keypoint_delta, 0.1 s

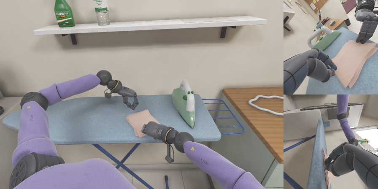R 8 521 549, -14 64 76, -87 -45 21, 0, tips 17 36 104, 26 44 106, 7 44 106. L -72 478 686, 9 100 2, -98 9 -16, 0, tips 16 -38 103, 26 -45 108, 7 -45 108. Camera 1420, -2 51 86, 100 5 0

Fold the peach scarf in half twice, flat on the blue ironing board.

R500504500t501503499i500497499m500498499 L500500500t499499500i500502499m500500500
